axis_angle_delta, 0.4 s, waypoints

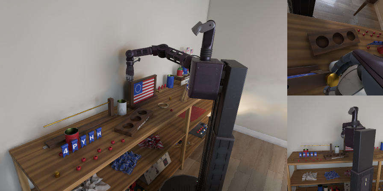R 562 -320 269, 12 -40 -91, -25 87 -42, 32, tips 13 17 104, 17 61 105, 3 62 105, -11 62 102, -23 64 92. Base. Camera 230 1104 701, 15 -92 -37, -99 -17 3

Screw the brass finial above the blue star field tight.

position: 0.0 0.0 0.0; rotation: 0.03 0.06 -1.00 2.2; gripper: 2.2; thumb: 0.0 0.5 0.0; index: 0.0 -0.4 0.0; middle: 0.0 -0.5 0.0; ring: 0.0 -0.6 0.0; little: 0.0 -0.5 0.0
base: 0.0 0.0 0.0
